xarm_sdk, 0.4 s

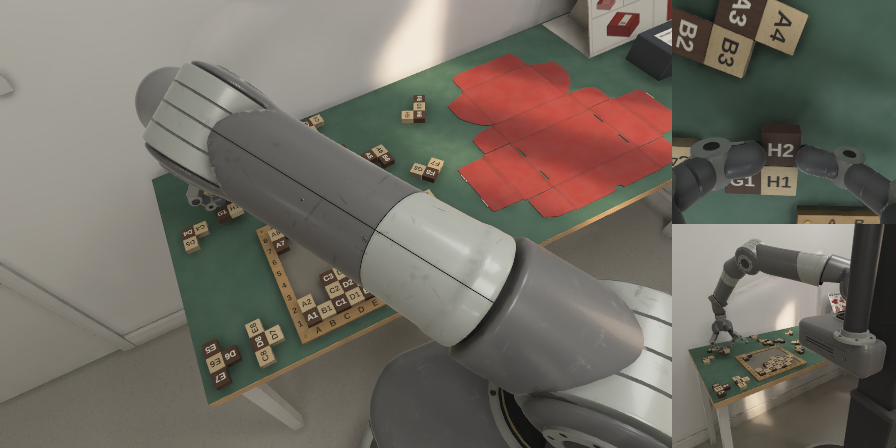R 697 305 38, 1 -2 -100, 9 -100 2, 21, tips 0 -26 158, 30 126 155, 0 19 160, -30 126 155. Base. Camera 43 188 775, 55 -9 -83, -33 -94 -12
arm.set_servo_cartesian([696.7, 305.0, 37.9, 178.6, -0.2, 5.0])
arm.set_gripper_position(119)
arm.move_thumb(0.0, -25.6, 158.5)
arm.move_index(30.3, 126.4, 155.3)
arm.move_middle(0.0, 19.0, 160.2)
arm.move_ring(-30.3, 126.1, 155.2)
base.move(0.0, 0.0, 0.0)

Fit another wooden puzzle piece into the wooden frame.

arm.set_servo_cartesian([655.1, 262.5, 64.3, 178.5, 0.0, 4.9])
arm.set_gripper_position(38)
arm.move_thumb(0.0, -17.7, 154.9)
arm.move_index(30.3, 126.6, 155.7)
arm.move_middle(0.0, 7.1, 154.2)
arm.move_ring(-30.3, 126.5, 154.9)
